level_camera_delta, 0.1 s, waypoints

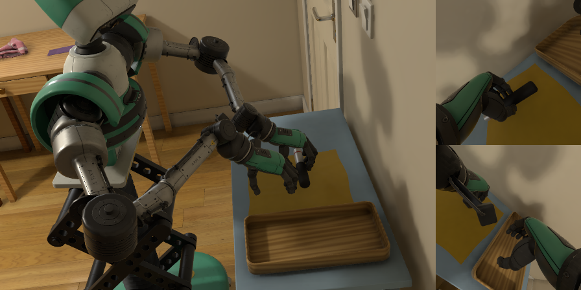R 7 778 949, 0 100 1, 99 0 14, 60, tips 15 10 124, 21 84 126, 4 85 125, -12 85 122, -28 87 109. L 96 852 1109, 18 98 -1, -98 18 2, 25, tips 15 -26 124, 21 -65 125, 4 -66 125, -13 -62 122, -28 -63 109. Base. Camera 1673, -9 55 83, 99 16 0

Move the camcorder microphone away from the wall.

R500501500499501501501t500500500i500500500m500500500r500500500l500500500 L473513502501498497486t501486496i500508498m500502499r500501500 B501500499
